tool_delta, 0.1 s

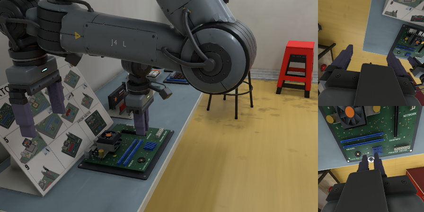R -73 456 817, 0 100 1, 33 0 94, 18. L -253 285 570, 0 100 0, 27 0 96, 94. Base. Camera 550, -2 42 91, 100 5 0

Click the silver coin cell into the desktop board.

R492463519501499500494 L500500500500500500500
